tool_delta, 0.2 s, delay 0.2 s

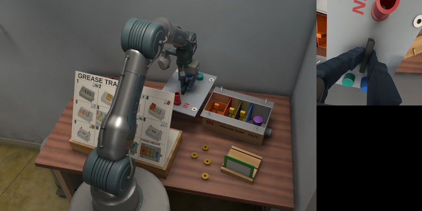R 59 1037 1116, 0 100 0, -89 0 45, 13. Base. Camera 1197, -4 72 69, 100 6 0

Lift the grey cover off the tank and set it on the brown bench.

R500505537500500499487
